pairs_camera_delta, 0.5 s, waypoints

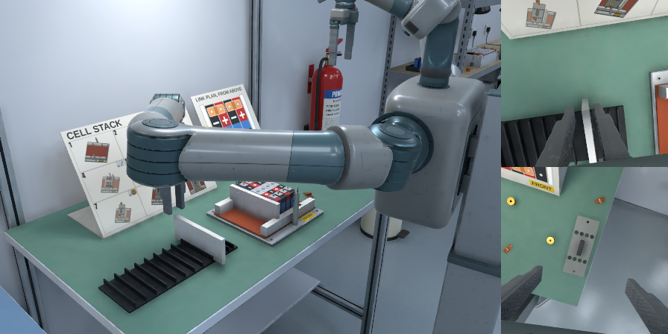R 312 -375 1575, -1 92 40, 54 -33 77, 128. L -196 101 1168, -1 92 40, 66 -29 69, 30. Base. Camera 1510, 1 -92 -40

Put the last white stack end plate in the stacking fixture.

R: position x=+0 y=+0 z=+0 | L: position x=-1 y=+45 z=+21 rotation rx=+0.1 ry=+0.0 rz=+0.0 | base forward=+0 left=+0 turn_left=+0.0
